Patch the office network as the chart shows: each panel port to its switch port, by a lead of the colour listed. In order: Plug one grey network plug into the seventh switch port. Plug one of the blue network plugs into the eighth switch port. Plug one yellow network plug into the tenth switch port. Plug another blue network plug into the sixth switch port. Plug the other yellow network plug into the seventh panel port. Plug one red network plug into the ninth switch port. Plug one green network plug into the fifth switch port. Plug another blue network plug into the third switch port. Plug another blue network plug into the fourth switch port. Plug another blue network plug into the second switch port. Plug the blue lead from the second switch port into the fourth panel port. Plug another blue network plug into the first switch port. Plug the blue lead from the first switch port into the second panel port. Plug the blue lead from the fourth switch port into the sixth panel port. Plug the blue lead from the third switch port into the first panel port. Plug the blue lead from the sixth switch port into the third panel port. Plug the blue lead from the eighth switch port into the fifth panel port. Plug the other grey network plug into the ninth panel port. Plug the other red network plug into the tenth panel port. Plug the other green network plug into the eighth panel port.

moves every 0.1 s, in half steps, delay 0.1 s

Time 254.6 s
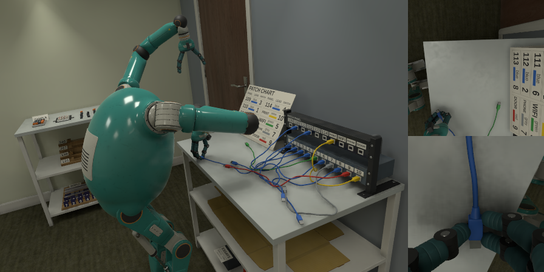C520 R481649579497600501429498429011t500485645i512514647m488513647e536594526 L479544650512598514594484532126t500575645i512426647m488426647e409521665

Rt500497499i500504499m500504499
Rt500494500i500505500m500508500
Ri500505501m500506500
Rt500497501
hold
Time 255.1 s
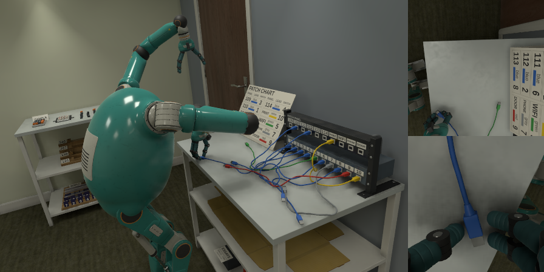C520 R481649579497600500429498429024t500479645i512520647m488520646e536594526 L479544650512598514594484532126t500575645i512426647m488426647e409521665

R500496500
R498478502
R496456503
R495444505
R497442505
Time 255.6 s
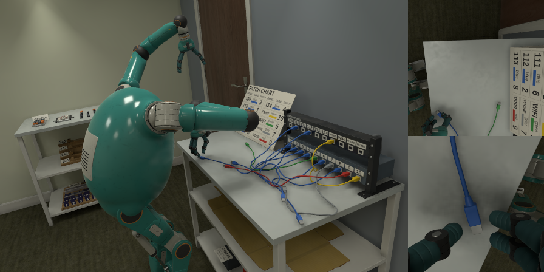C520 R480641580497600501429498429025t500478645i512521647m488521646e537590529 L479544650512598514594484532126t500575645i512426647m488426647e409521665

R496462503
hold
hold
hold
R520500487500502500500
R541500474
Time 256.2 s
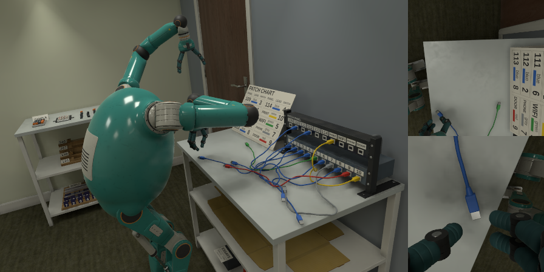C520 R480636580497600501429498429025t500478645i512521647m488521646e538586528 L479544650512598514594484532126t500575645i512426647m488426647e409521665

R551500466500504500500
R553502464500504500500
R555500463500504500500
R557500461500504500500
R560500459498506500500
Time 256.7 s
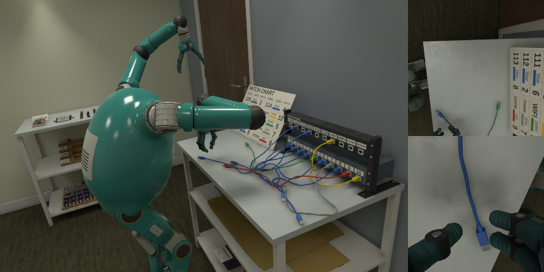C520 R495636570497600501427498432025t500478645i512521647m488521646e542584508 L479544650512598514594484532126t500575645i512426647m488426647e409521665

R564500458498506500500
R566500458500504500500
R572500453500506500500
R575502450500506500500
R572502453500506500500
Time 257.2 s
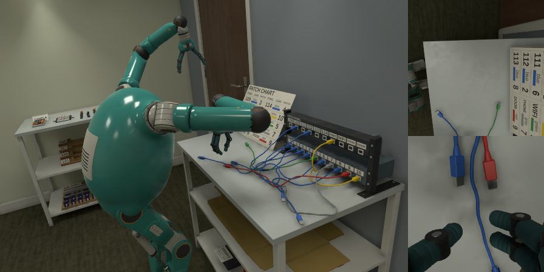C520 R513636558496600501423498436025t500478645i512521647m488521646e540578485 L479544650512598514594484532126t500575645i512426647m488426647e409521665

R544500471
R515498490
hold
hold
R504524499515502480500t500499500i500501500m500501500
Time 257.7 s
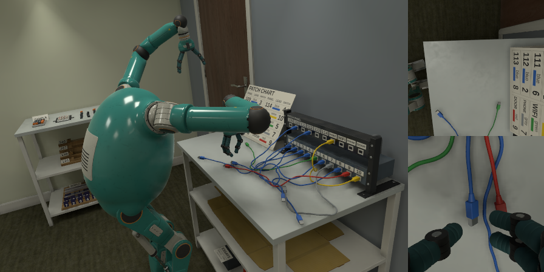C520 R521636552496600501422498438025t500478645i512521647m488521646e538576479 L479544650512598514594484532126t500575645i512426647m488426647e409521665

R506546499529502463500
R500546498526500470500
R500536500516500483500
R505526505
R509516509
